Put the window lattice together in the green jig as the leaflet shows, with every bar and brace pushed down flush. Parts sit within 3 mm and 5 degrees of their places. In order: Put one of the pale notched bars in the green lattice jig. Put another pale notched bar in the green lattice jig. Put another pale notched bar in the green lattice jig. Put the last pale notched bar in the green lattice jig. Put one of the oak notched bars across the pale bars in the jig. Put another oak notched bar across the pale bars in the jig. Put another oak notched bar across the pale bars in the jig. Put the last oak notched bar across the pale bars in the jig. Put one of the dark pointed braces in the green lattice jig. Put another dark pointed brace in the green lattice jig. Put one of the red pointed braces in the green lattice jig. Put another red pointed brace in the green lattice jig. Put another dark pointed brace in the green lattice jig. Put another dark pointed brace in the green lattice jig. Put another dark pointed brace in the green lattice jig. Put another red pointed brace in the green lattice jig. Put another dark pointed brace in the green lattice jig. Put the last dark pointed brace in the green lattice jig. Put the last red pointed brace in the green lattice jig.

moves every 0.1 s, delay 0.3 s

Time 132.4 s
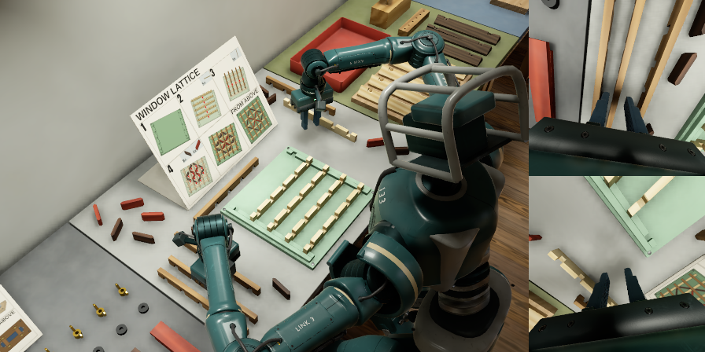C548 R532777553500600500412500452028e607719560 L471781417500600499561501579027e490725345

R512505529500483500500
R510506525500484500500
R508507519500488500500
R505507512500493500500
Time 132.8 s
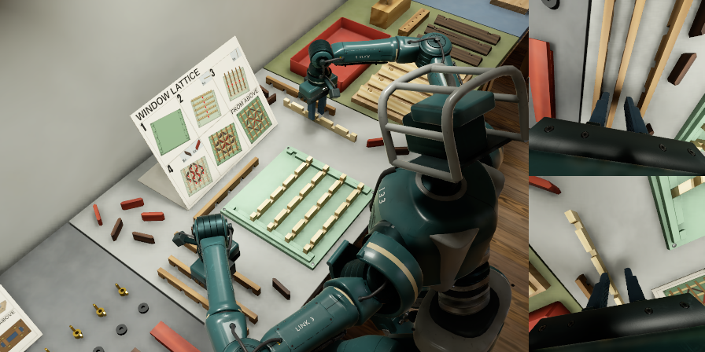C548 R537778566500600500427500431028e612722562 L471781417500600499561501579027e490725345

R502504505501497500500
hold
R500500500
hold
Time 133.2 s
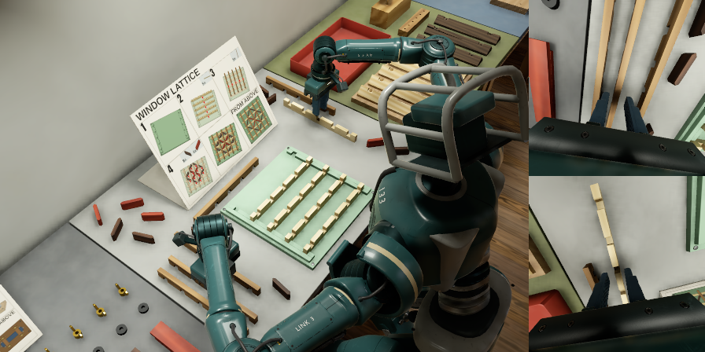C548 R539781571500600501436501423028e614724562 L471781417500600499561501579027e490725345

R500501500
R500507499
R500515499
R500519500
R500519500
